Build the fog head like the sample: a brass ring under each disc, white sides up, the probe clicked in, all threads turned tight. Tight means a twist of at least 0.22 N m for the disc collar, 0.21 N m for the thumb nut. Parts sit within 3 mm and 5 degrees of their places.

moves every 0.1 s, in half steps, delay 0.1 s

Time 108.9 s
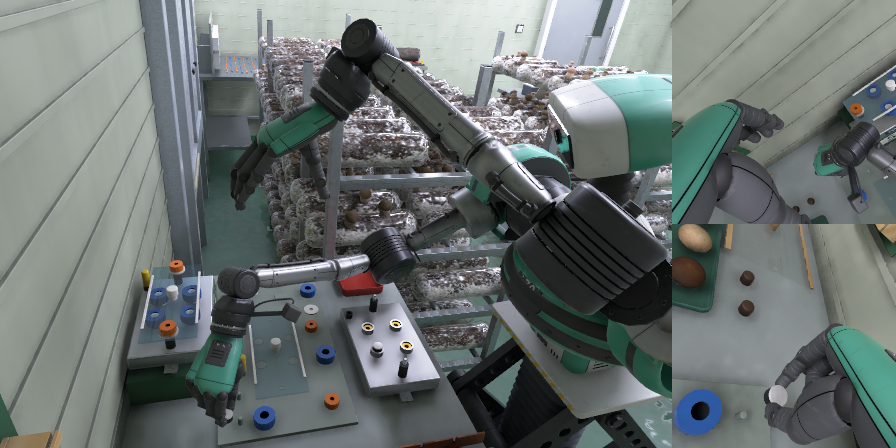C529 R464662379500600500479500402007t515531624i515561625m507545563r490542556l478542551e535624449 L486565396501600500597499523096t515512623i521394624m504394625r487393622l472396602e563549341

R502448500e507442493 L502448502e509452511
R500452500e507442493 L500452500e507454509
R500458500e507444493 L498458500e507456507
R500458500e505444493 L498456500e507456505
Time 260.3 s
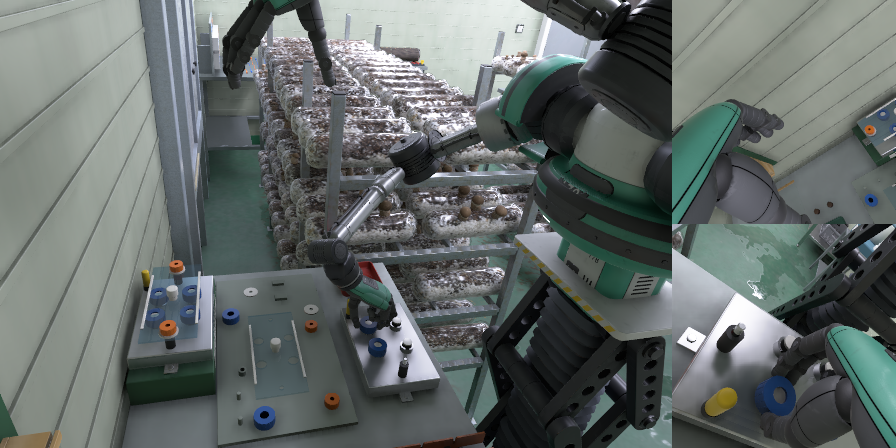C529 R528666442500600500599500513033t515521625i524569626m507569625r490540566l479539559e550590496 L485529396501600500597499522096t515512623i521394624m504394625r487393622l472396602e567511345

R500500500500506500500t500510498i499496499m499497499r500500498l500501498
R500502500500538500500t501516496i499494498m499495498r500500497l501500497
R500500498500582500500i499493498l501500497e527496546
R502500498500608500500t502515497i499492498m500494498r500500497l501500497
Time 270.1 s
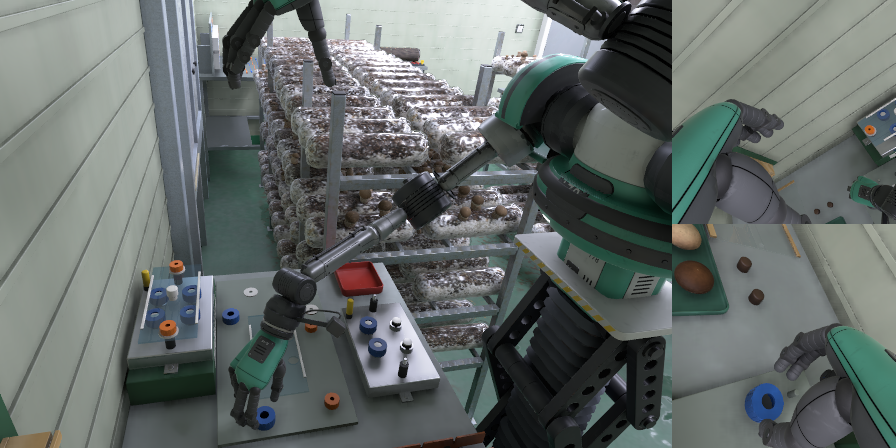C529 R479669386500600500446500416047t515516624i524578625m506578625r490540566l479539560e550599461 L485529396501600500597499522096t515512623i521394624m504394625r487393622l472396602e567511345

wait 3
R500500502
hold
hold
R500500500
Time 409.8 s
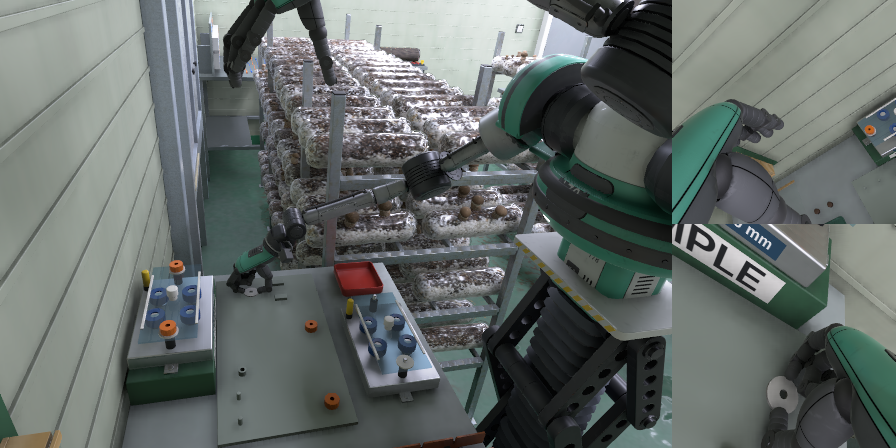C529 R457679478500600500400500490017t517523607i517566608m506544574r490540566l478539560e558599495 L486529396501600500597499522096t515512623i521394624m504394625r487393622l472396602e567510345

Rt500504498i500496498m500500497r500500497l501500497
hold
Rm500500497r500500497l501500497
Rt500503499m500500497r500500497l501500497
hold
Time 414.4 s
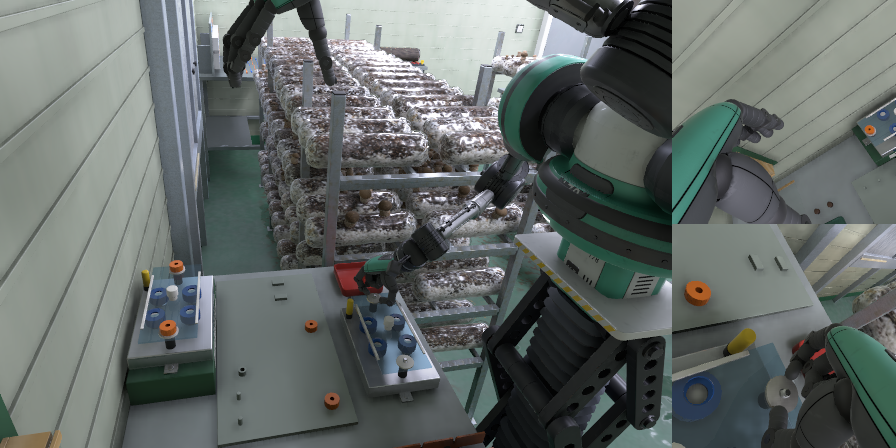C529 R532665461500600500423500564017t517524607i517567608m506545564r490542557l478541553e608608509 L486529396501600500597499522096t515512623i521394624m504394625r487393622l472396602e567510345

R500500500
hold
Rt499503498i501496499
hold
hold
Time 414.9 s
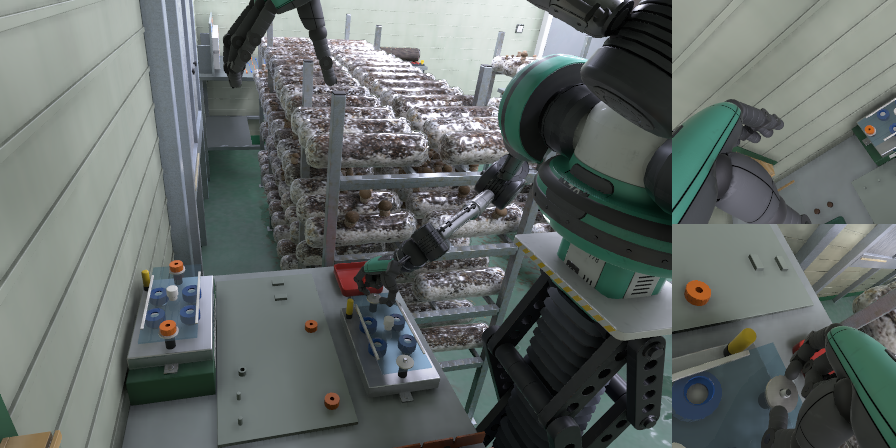C529 R532665461500600500423500564017t517524607i517567608m506545564r490542557l478541553e608608509 L486529396501600500597499522096t515512623i521394624m504394625r487393622l472396602e567510345

hold
Rt499502498
R500500500t500501499i500498499
Rt500499500i499500500
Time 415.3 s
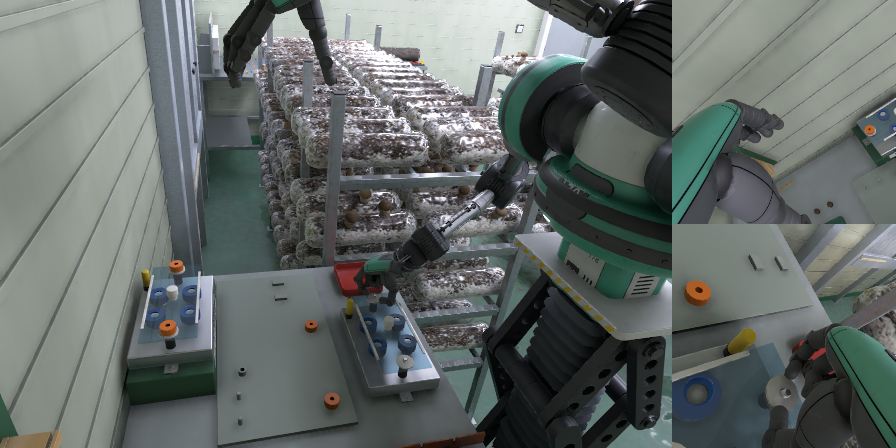C529 R532665461500600500423500564016t516525607i518567608m506545564r490542557l478541553e608608509 L486529396501600500597499522096t515512623i521394624m504394625r487393622l472396602e567510345

Ri500501500
Rt500498500i500502500
Rt500497500i500503500
Rt499495500i499506500m500500501r500500501l500500501
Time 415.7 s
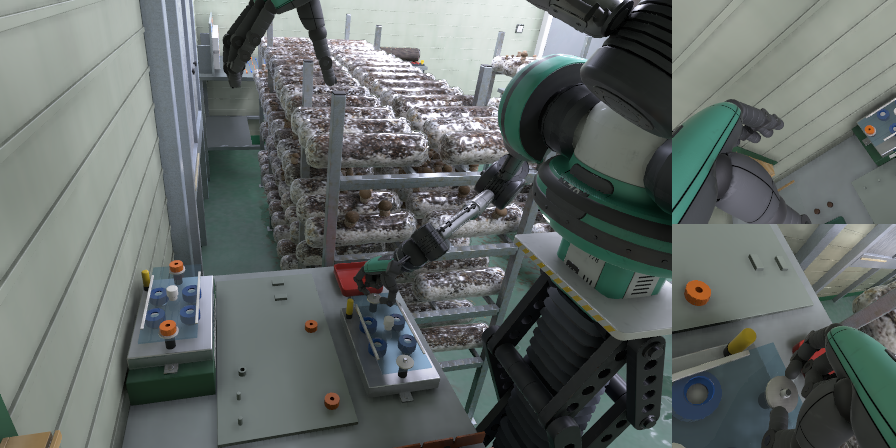C529 R532665461500600500423500564019t516522607i517569608m506545564r490542557l478541553e608608509 L485529396501600500597499522096t515512623i521394624m504394625r487393622l472396602e567510345

Ri499506500m500499505r500500503l500499504
Rt500498500m500499507r500499504
Ri500503500m500499507l500500503
Ri500502500m500500505r500500502l500500502
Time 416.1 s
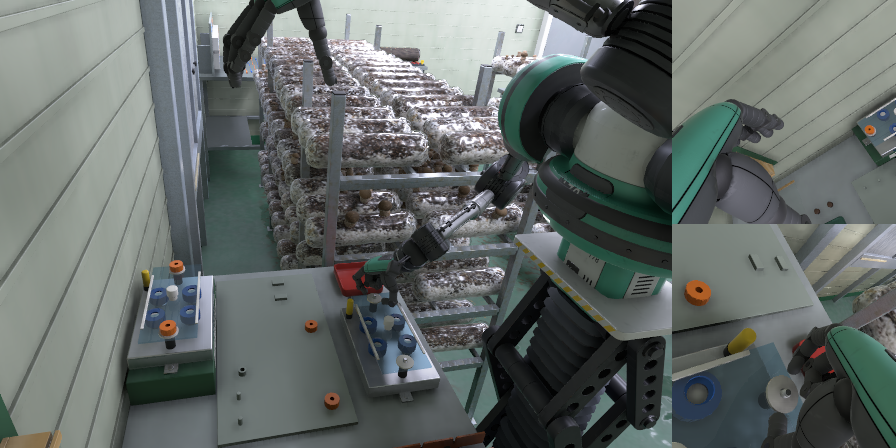C529 R532665461500600500423500564025t516519607i516575608m506543571r490541561l478540556e608608509 L486529396501600500597499522096t515512623i521394624m504394625r487393622l472396602e567510345

R498492500r500500502
R492480497r500500502
R479470493i500499500m500500501r500500502l501500501
R465464488r500500502
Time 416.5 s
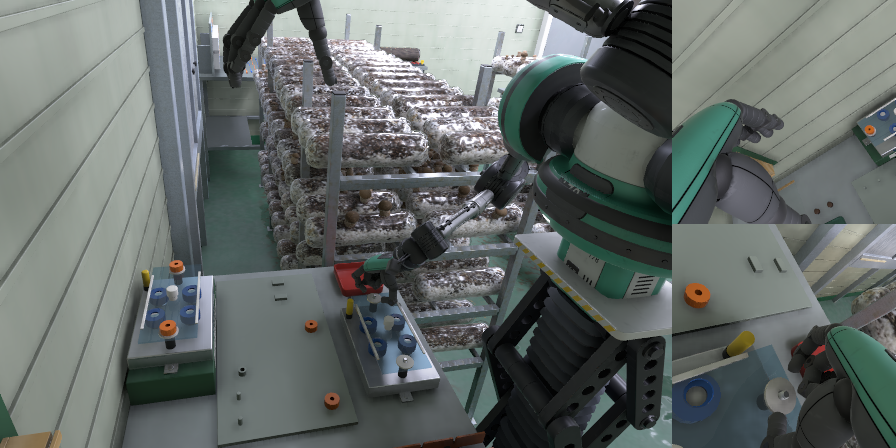C529 R530662460500600500423500564026t516519607i516576608m506543574r490541563l478540558e607609508 L486529396501600500597499522096t515512623i521394624m504394625r487393622l472396602e567510345

R462466485r500500502
R465474488l500499501
R477486491r500499501
hold
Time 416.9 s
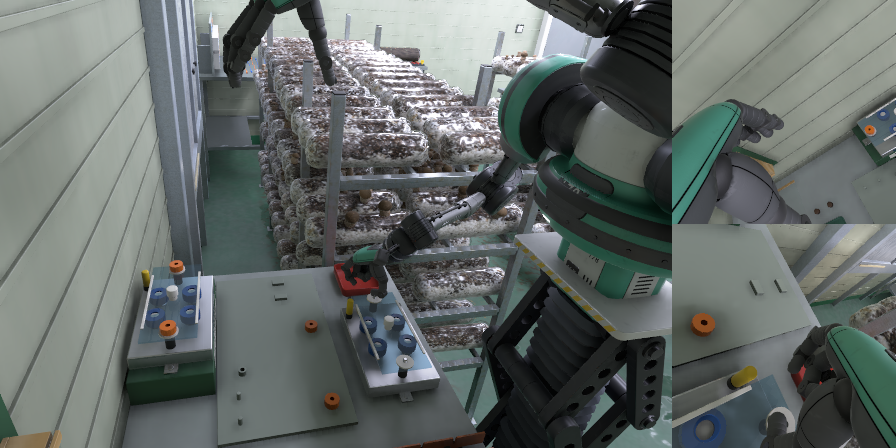C529 R523656458500600500423500564025t516519607i517575608m506543574r490541565l478539559e601611504 L485529396501600500597499522096t515512623i521394624m504394625r487393622l472396602e567510345

Rl501500501
hold
hold
Rt500499501i500501502m500500501
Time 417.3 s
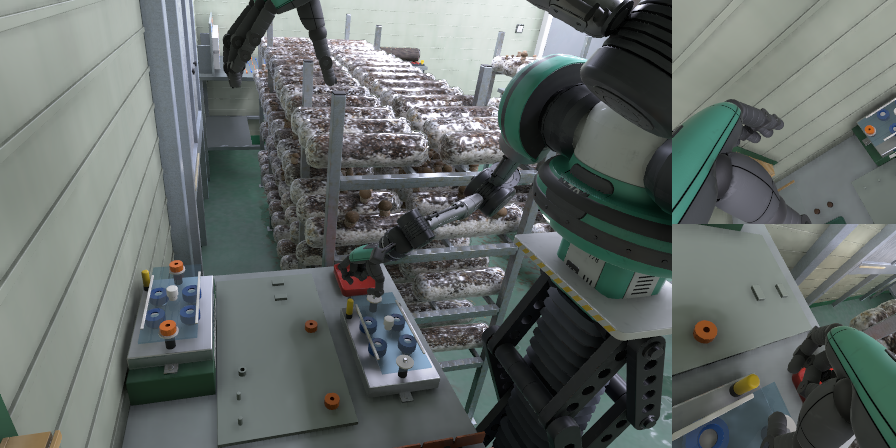C529 R523656458500600500423500564025t516519607i516575608m506543574r490540566l479539560e601611504 L486529396501600500597499522096t515512623i521394624m504394625r487393622l472396602e567510345

Rt501495509i500508511m499502513
Rt502484516i502520517m499517537
Rt501475515i506526513m499540547
Rt498475507i506517506m501553535
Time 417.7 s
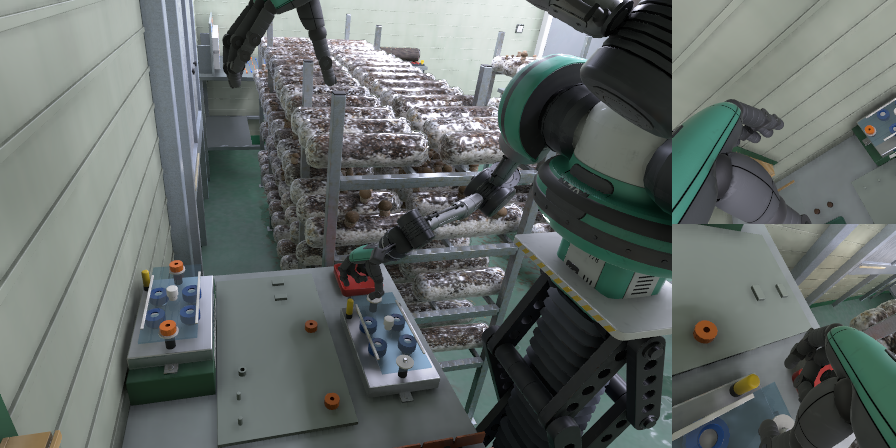C529 R523656457500600500423500564059t518504623i518596625m505558611r490540566l479539560e601611504 L485529396501600500597499522096t515512623i521394624m504394625r487393622l472396602e567510345

Rt498486501i505509500m501542514
Rt498493498i503503499m501527501
Rm501513499
hold
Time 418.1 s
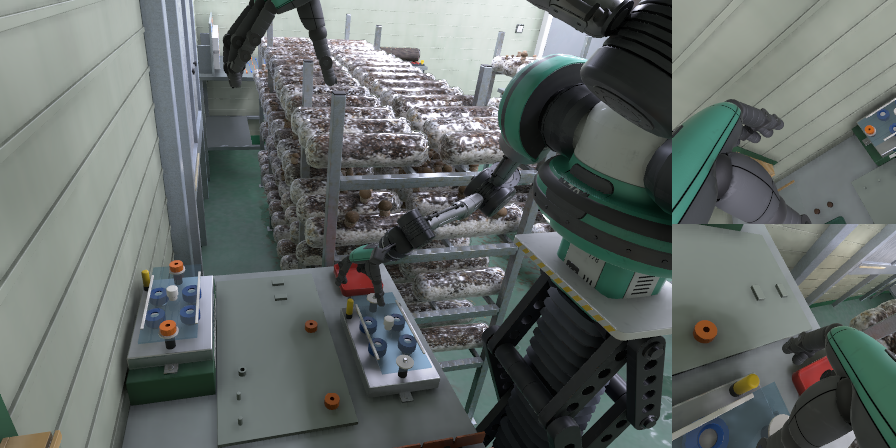C529 R523656458500600500423500564096t515488623i524605624m506604625r490540566l479539560e601611504 L486529396501600500597499522096t515512623i521394624m504394625r487393622l472396602e567510345

Rt500499500i500501500m500502500
hold
Rt500505501i500497501m500498500
R498494500500498500500t500513501i500489501m500492500
R496488500500494500500t500513501i500488501m500487500
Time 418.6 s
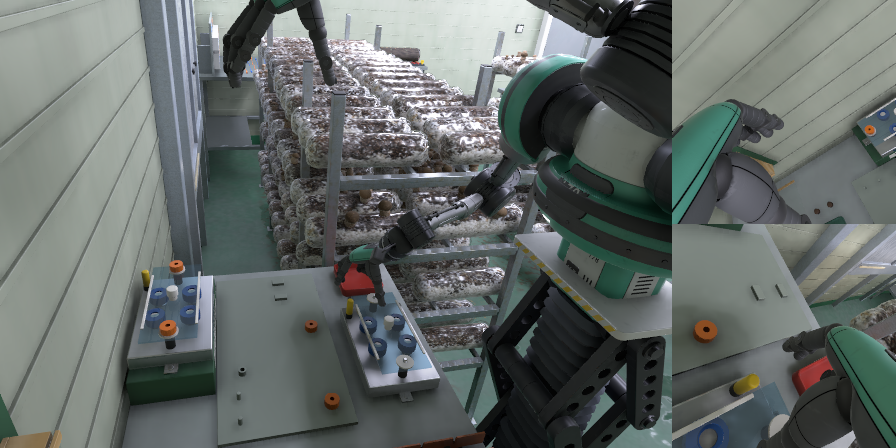C529 R523656457500600500423500564096t515490624i524604625m506605625r490540566l479539560e601611505 L486529396501600500597499522096t515512623i521394624m504394625r487393622l472396602e567510345

R490484497500490500500t500513500i500488500m500487500
R481484494500486500500t500513500i500489500m500487500
R469488488500484500500t500513500i500488500m500488500
R459494487500480500500t500513500i500488500m500488500
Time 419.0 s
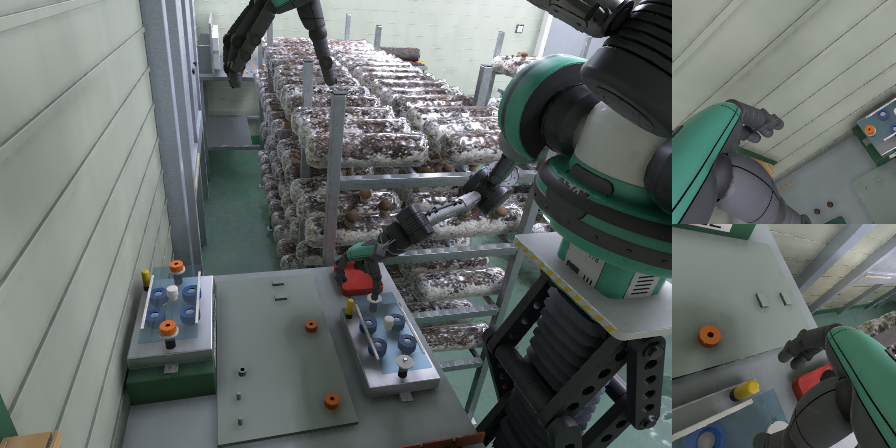C529 R520653457501600500418501557065t515508624i524587626m506588625r490540566l479539560e598611505 L486529396501600500597499522096t515512623i521394624m504394625r487393622l472396602e567510345

R456500484500478502500t500511500i500488500m500488500
R456504484500478502500t500500501i500499500m500499500e467494504
R458508485500478500500t500504500i500498500m500498500r500500499l500500498
R457510487500478500500t500501500i500497500m500497500r500500501l500499500
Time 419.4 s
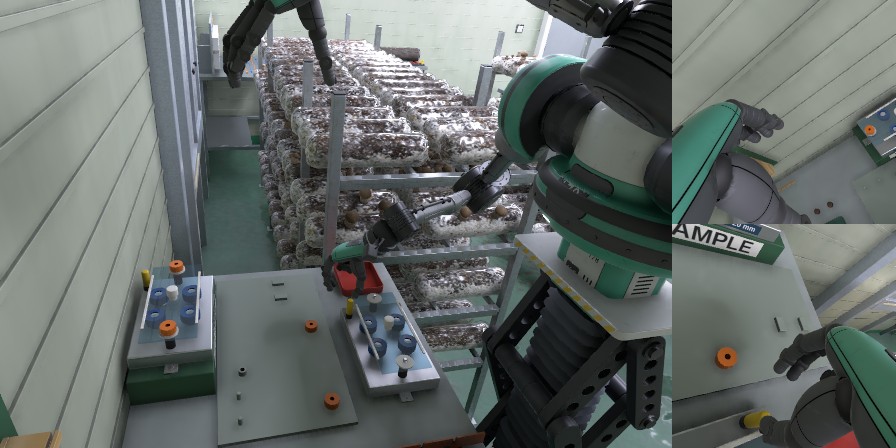C529 R511654453500600500410500544046t515517625i524577626m506579625r490540566l479539560e591610505 L485529396501600500597499522096t515512623i521394624m504394625r487393622l472396602e567511345

R457512487500478502500t500504500l500499500
R460516485500476502500t500502500m500496500r500500501l500500501
R462520485500476502500t500505500i500498500m500499500r500500499l500501500
R463524487500478502500t500500499i500499500r500500499
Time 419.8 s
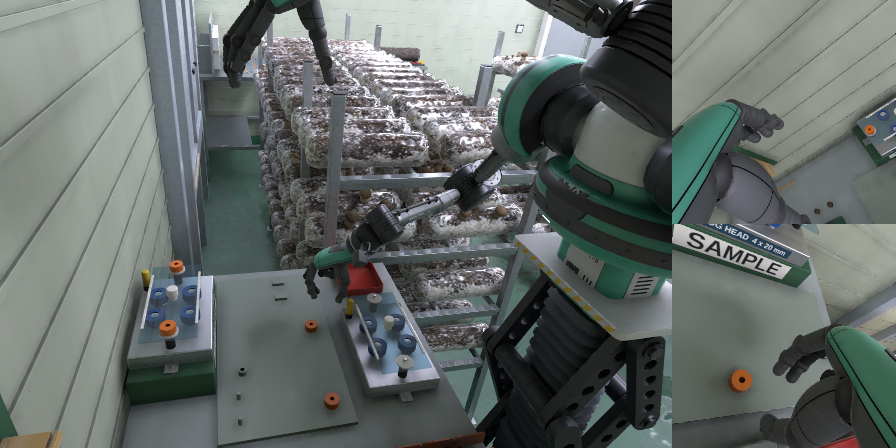C529 R502658450500600500403500526037t515521625i524573626m506574625r490540566l478539560e586609504 L486529396501600500597499522096t515512623i521394624m504394625r487393622l472396602e567510345

R469530490500478500500t500499500m500499500
R477536491500478500500t500498500
R487538494500480502500
R494534499498482502500
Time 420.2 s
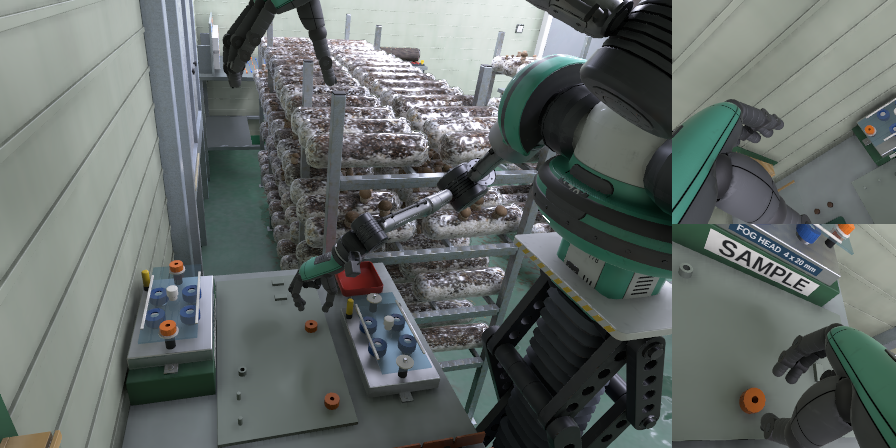C529 R496664448500600501401500513038t515520624i524572626m506573625r490540566l478539559e583609504 L485529396501600500597499522096t515512623i521394624m504394625r487393622l472396602e567510345

R500528500498486500500
R502520500500490500500
R502512500
R500504500
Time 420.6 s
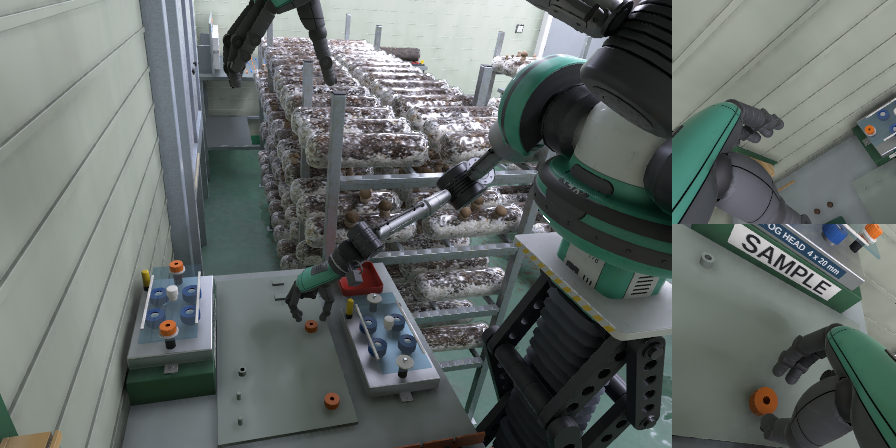C529 R496669449500600501400500503037t515520624i524572626m506573625r490540566l478539559e584608505 L486529396501600500597499522096t515512623i521394624m504394625r487393622l472396602e567510345

hold
hold
R502510498
R502520496498500502500
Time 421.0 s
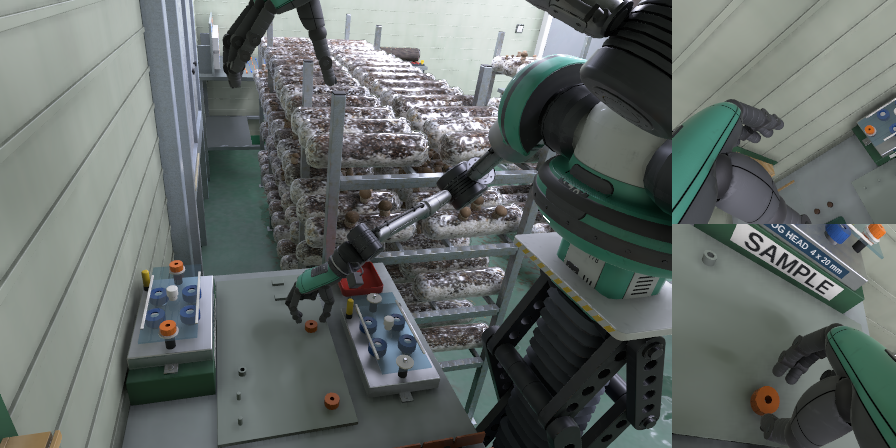C529 R496670448500600500400500503037t515520624i524572626m506573625r490540566l478539559e584608504 L485529396501600500597499522096t515512623i521394624m504394625r487393622l472396602e567510345

R502524498
R500520500
hold
hold
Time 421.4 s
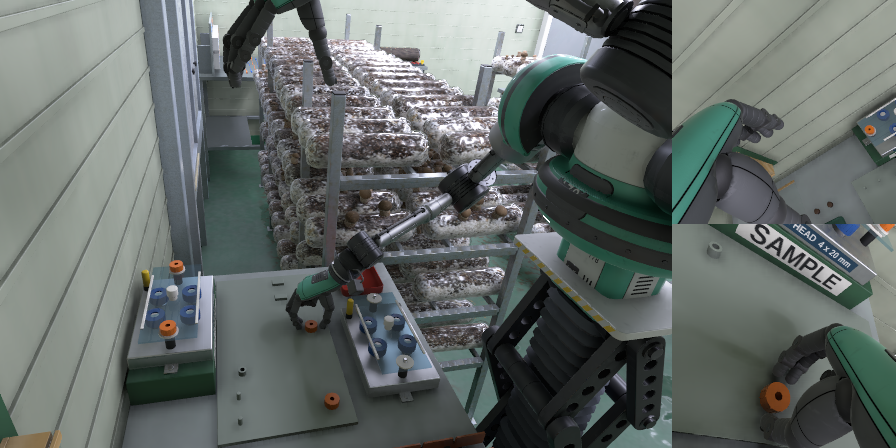C529 R496674448499600499400499503037t515520624i524572626m506573625r490540566l478539559e584609503 L485529396501600500597499522096t515512623i521394624m504394625r487393622l472396602e567510345

hold
R500500500t500505500i500494500m500496500
hold
Rt500505500i500494500m500496500
Rt500504500i500494500m500496500
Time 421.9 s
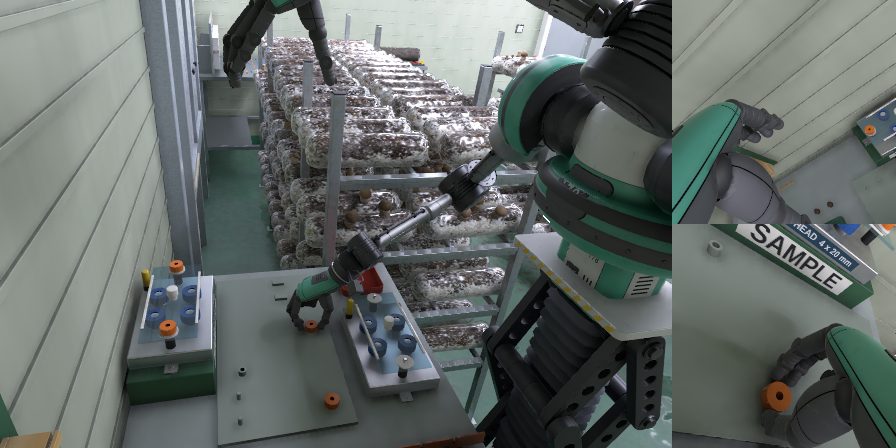C529 R496675448499600500400499503027t515525624i524566626m506569625r490540566l478539559e584609503 L486529396501600500597499522096t515512623i521394624m504394625r487393622l472396602e567510345

Rt500504500i500494500m500496500
Rt500504500i500494500m500496500
Rt500499500i500499499m500496500
Rm500496500
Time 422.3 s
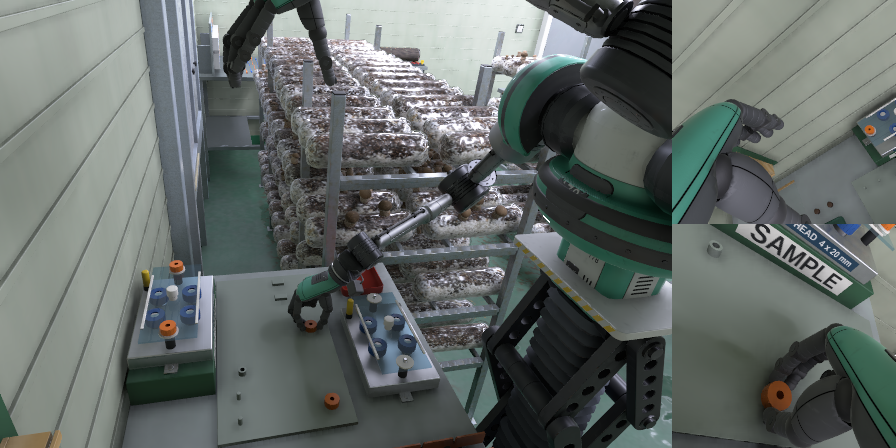C529 R496674448499600499400499503023t515526625i524563626m506564625r490540566l478539559e584609503 L486529396501600500597499522096t515512623i521394624m504394625r487393622l472396602e567510345

Rm500496500
Rt500505499i499498500m501500500
Rt501511498i499495499m500499499r500501499l501500499
Rt501516496i499493498m500496498r500500497l501500497
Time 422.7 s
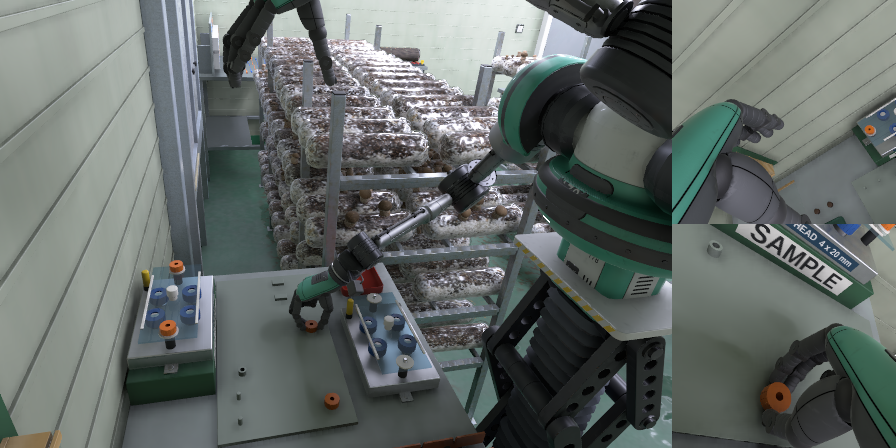C529 R496674448499600499400499503022t515526624i524562625m507563625r490540565l479539559e584609503 L486529396501600500597499522096t515512623i521394624m504394625r487393622l472396602e567510345

R500496500500492500500t501514497
R500492500500478500500t501510498i499494499r500500497
R502486498500466500500r500500497l501500498
R504480499500460500500i499494498l501500498e481462540
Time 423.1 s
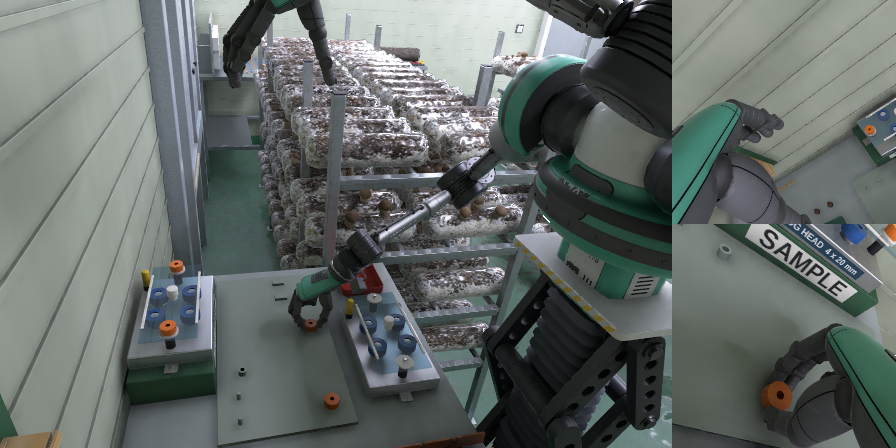C529 R496673448500600500401499490020t515527624i524562626m507563625r490540562l479539556e583607507 L485529396501600500597499522096t515512623i521394624m504394625r487393622l472396602e567510345

R511474493500460500500t501511497r500500497l500500498e481458542
R518468488500460500500l500500498
R527470481500458500500t501510497r500501497l500500498
R531472476500458500500t502511497l500501498
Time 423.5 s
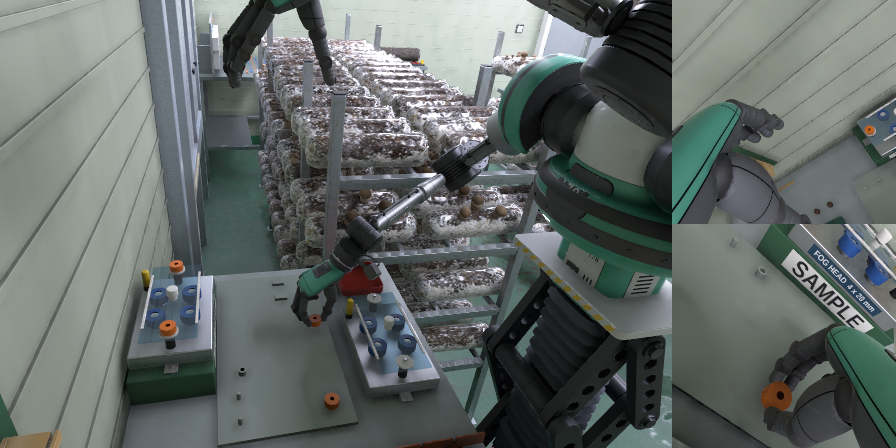C529 R500667446500600500408500461020t515527624i524562625m507563625r490540559l479540553e580598515 L485529396501600500597499522096t515512623i521394624m504394625r487393622l472396602e567510345

R536474472500460500500t502513497i499493499m499494498l500501498
R538476472500460500500t502515496i498493498m499494497r500501499
R538478472500458500500l500501499
R538480470498458500500r499501499
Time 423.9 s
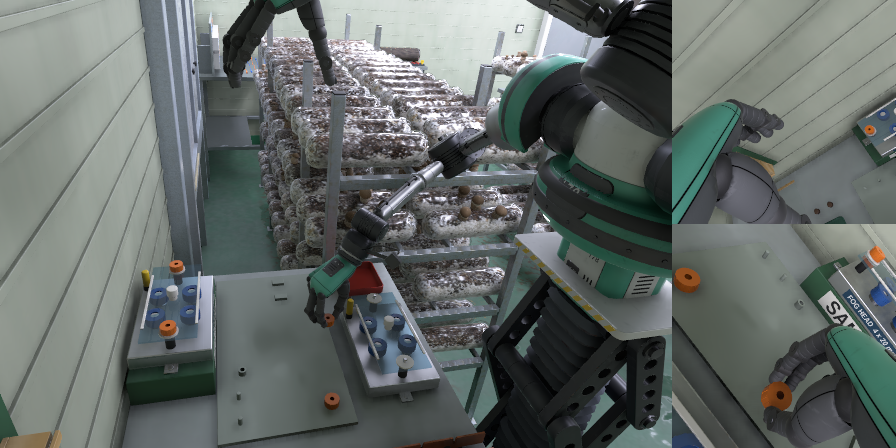C529 R507662440499600500423499436020t515528624i523562625m506563625r490541557l478541552e577592519 L486529396501600500597499522096t515512623i521394624m504394625r487393622l472396602e567510345

R538482470498460498500r499501499l500501499
R538482470500460500500t501512497m500495498
R538482470500460500500t501513497r500502499
R540484471500458500500t501512497
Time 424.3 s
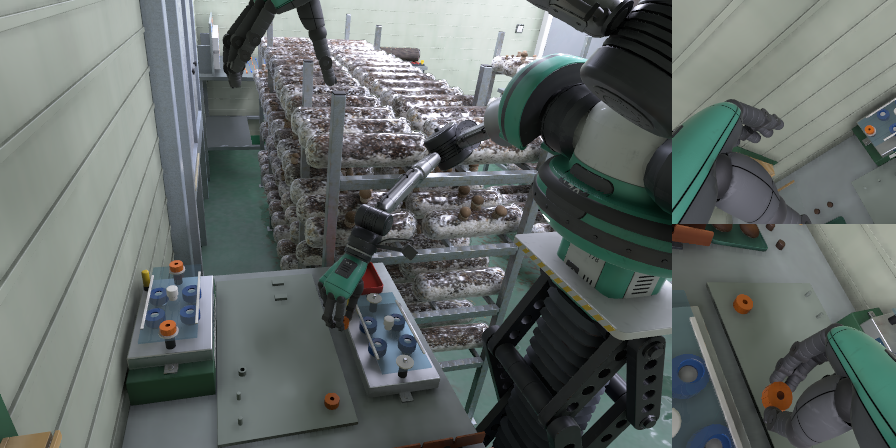C529 R516658433499600500448499414020t515528624i523562625m506563625r490543556l478542551e574588521 L485529396501600500597499522096t515512623i521394624m504394625r487393622l472396602e567510345

R540486471500458500500t501510498i500494498m500496499
R540486471500458500500
R540486469500460498500
R540488469500460498500i499495499
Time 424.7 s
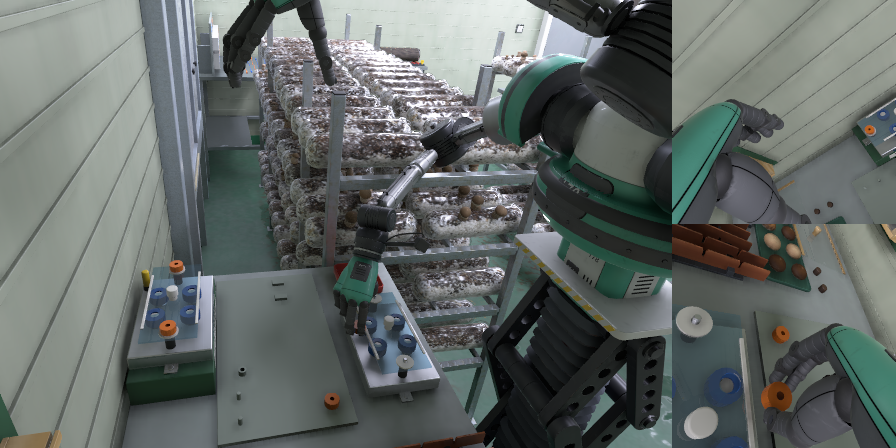C529 R523656427500600500473500404020t515527624i524561625m506563625r490543556l478542551e571587520 L486529396501600500597499522096t515512623i521394624m504394625r487393622l472396602e567510345

R540488471500460500500
R540490471500458500500
R540490469500458500500
R540492469500460500500
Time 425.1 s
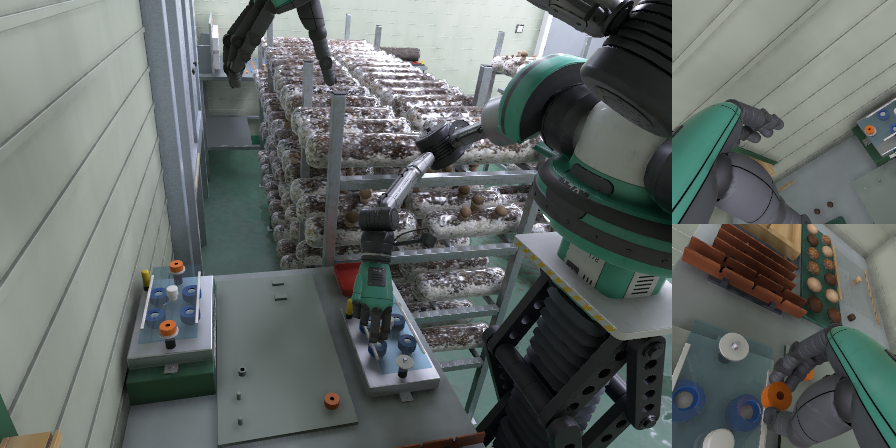C529 R533654420500600500506500400020t515527624i524562626m506563625r490543556l478542551e568589517 L486529396501600500597499522096t515512623i521394624m504394625r487393622l472396602e567510345

R540494469500460500500
R540498471500460500500
R536500472500460500500
R531504476500458500500
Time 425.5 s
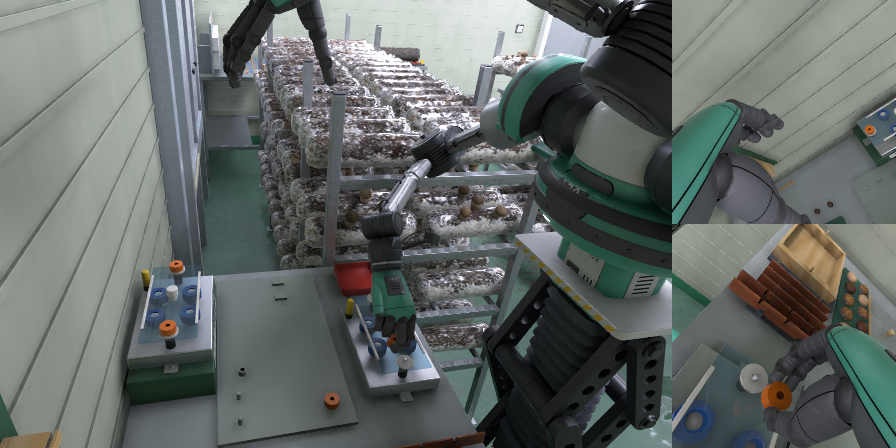C529 R541653414499600500534500406020t515527624i524562626m506563625r490543556l478542551e565592511 L486529396501600500597499522096t515512623i521394624m504394625r487393622l472396602e567510345

R523508481500458500500
R516512488500460500500
R507510495500470500500
R502506498500484500500
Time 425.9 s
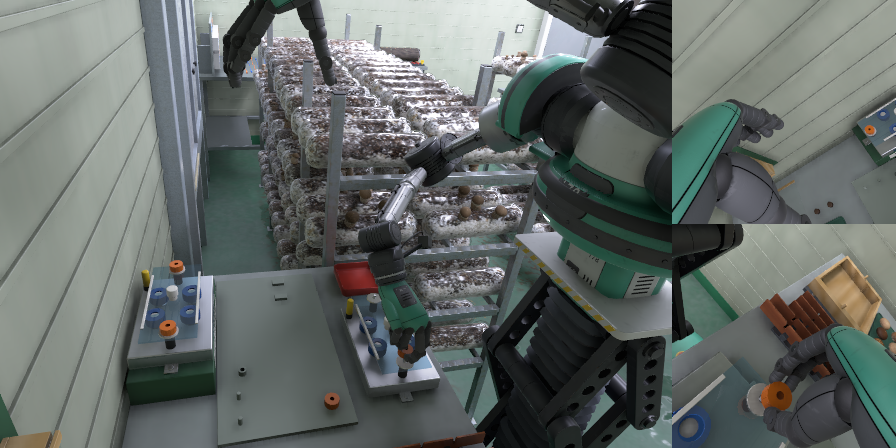C529 R543656412500600500557500418020t515527624i524562626m506563625r490543556l478542551e561595505 L485529396501600500597499522096t515512623i521394624m504394625r487393622l472396602e567510345

hold
hold
hold
R502502500
R502506500
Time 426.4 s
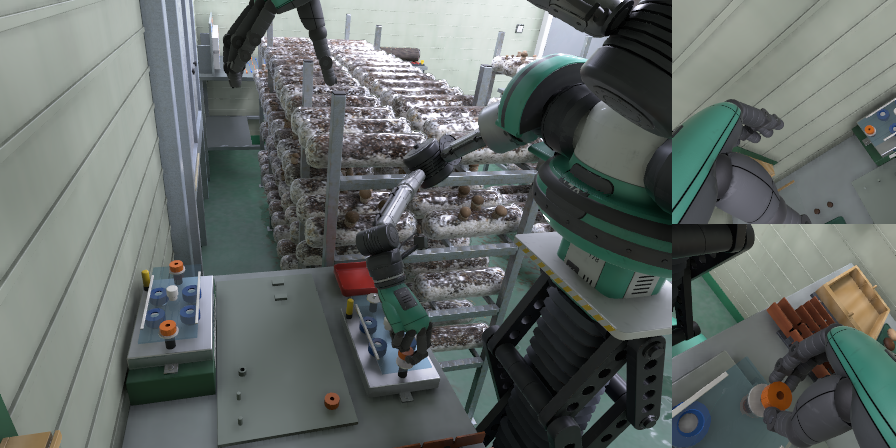C529 R544656412499600500557500418020t515527624i524562626m506563625r490543556l478542551e561595504 L486529396501600500597499522096t515512623i521394624m504394625r487393622l472396602e567510345

R502508500
R502508500
R502508500
R500506500
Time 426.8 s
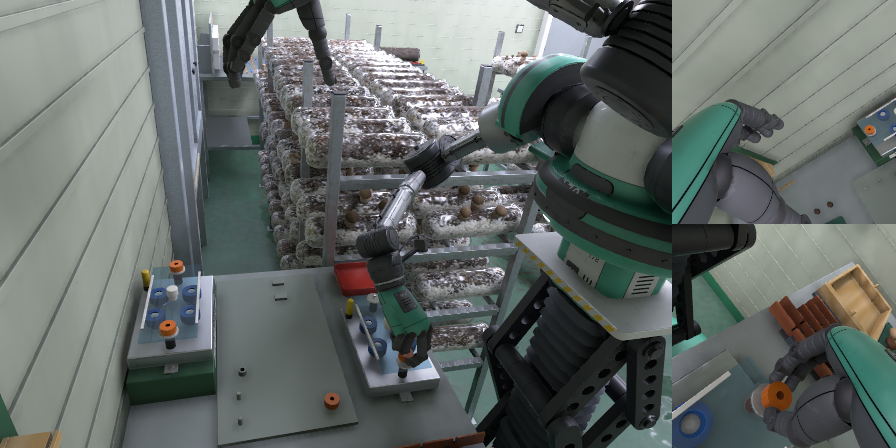C529 R544658412499600500557500418020t515527624i524562626m506563625r490543556l478542551e561596504 L485529396501600500597499522096t515512623i521394624m504394625r487393622l472396602e567510345

R500504500t500509498i499494498
R500504500
R500504500
R500504500
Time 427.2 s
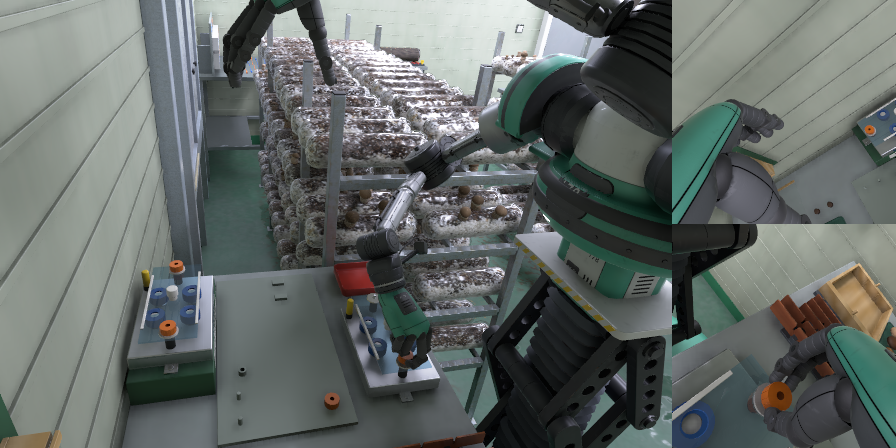C529 R544659411500600500557500418020t514527624i524561625m506563625r490543556l478542551e561596504 L486529396501600500597499522096t515512623i521394624m504394625r487393622l472396602e567510345

R500504500
R500506500t501511497i499494498
R500500500t502513497i499493498m500495498
hold
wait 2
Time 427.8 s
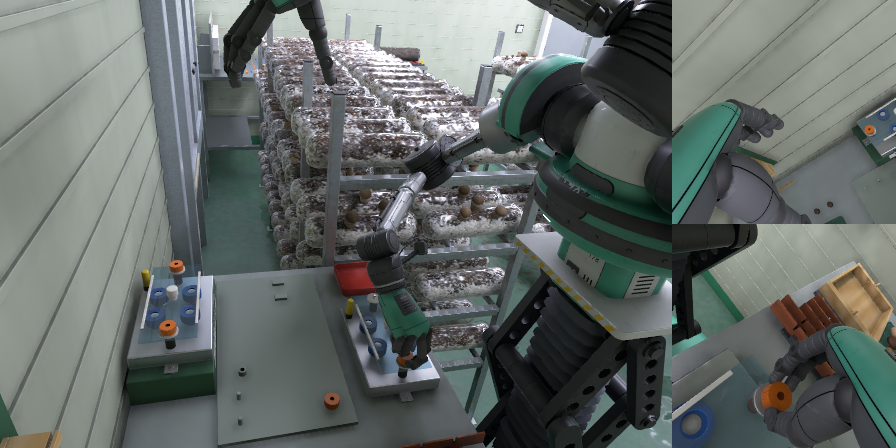C529 R544659411500600500557500418020t515527624i524561625m506563625r490543556l478542551e561596504 L485529396501600500597499522096t515512623i521394624m504394625r487393622l472396602e567510345

hold
hold
R500500500500542500500t501509498i498494498m500497499
R500500502502584498500
R500500502500604498500t501510498m500496499
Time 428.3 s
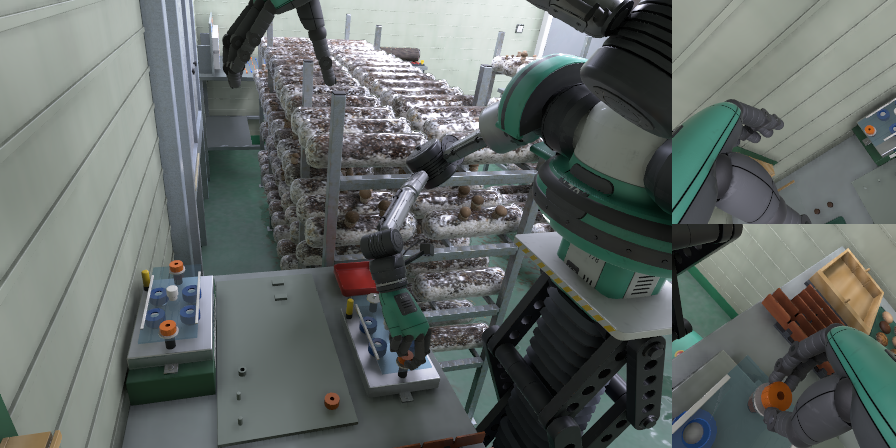C529 R544659411500600501532501405020t514527624i524562625m506564625r490543556l478542551e565595508 L485529396501600500597499522096t515512623i521394624m504394625r487393622l472396602e567510345

R500500502500606500500t502512497i499493498m500495498
R500500502500606500500t503513497i499492498m500494498e576528522
R500500500500608500500i499491497m500493497
R500500500500608500500
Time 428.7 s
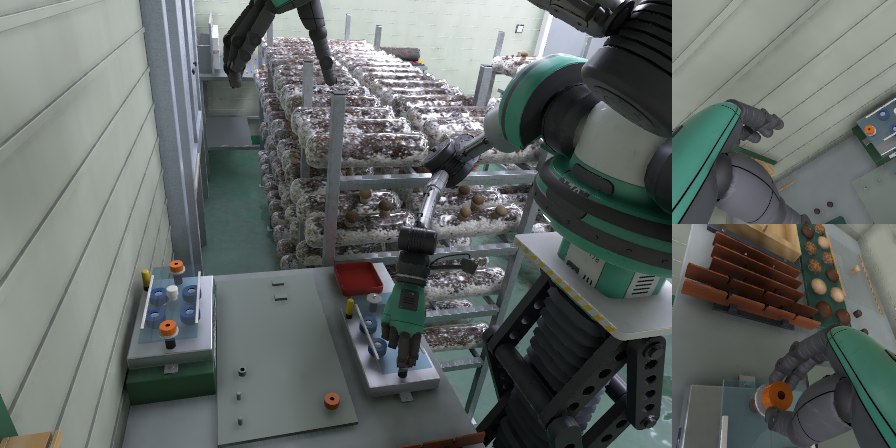C529 R544659411501600501450501413019t514528624i524561625m506564625r490543556l478542551e580600513 L485529396501600500597499522096t515512623i521394624m504394625r487393622l472396602e567510345

R498500502500608502500
R500500502500608502500
R500500504500608500500
R500500504502608500500
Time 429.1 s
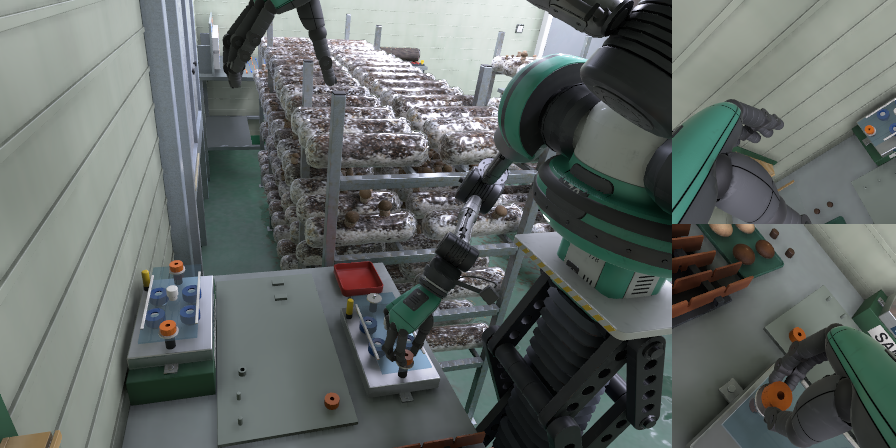C529 R544659411501600499408500462020t514528624i524561625m507563625r490543556l478542551e600614500 L486529396501600500597499522096t515512623i521394624m504394625r487393622l472396602e567510345

R500502504502608500500e567544383
R500502502502608500500
R500500502502600498500
R502500502502566498500
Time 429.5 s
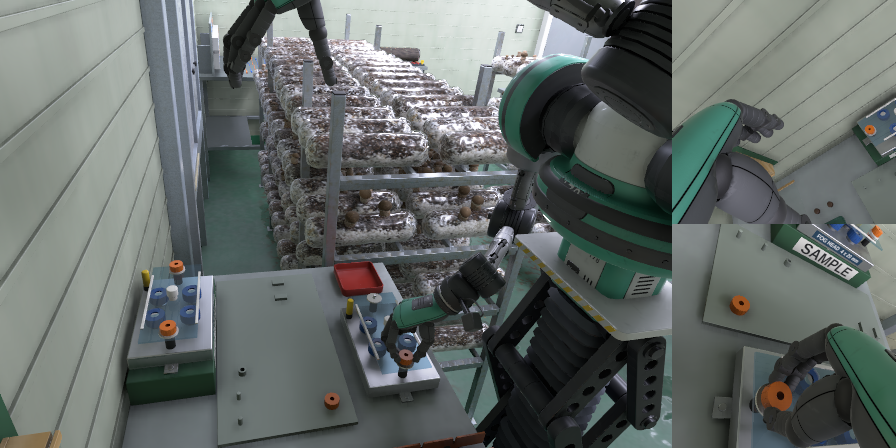C529 R544659412500600499406500535020t515527625i524561625m506563625r490543556l478542551e612621476 L486529396501600500597499522096t515512623i521394624m504394625r487393622l472396602e567510345

Rt502512497i498493498m500496499
Rt502510498i498494498
R502500502500500500500t502512497i498493498
R502500502500492500500t501509498i499494498
